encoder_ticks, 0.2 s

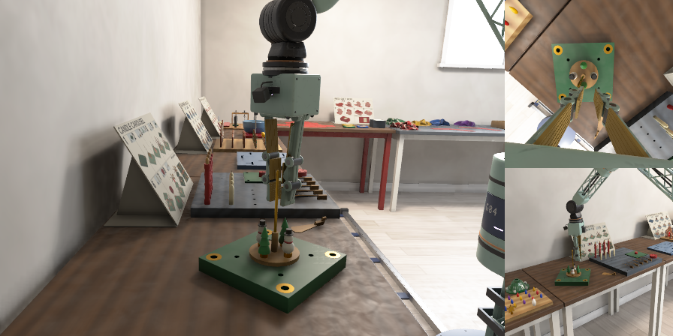R joints -20 44 91 -1 46 -19, 825 285 158, -1 -2 -100, 63 -77 1, 29. Torso joints 149. Camera 917 1035 381, -4 -97 -22, -100 3 3
1821,2548,3079,2038,2575,1835,29,149

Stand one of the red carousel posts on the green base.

1856,2545,3051,2039,2606,1851,29,149
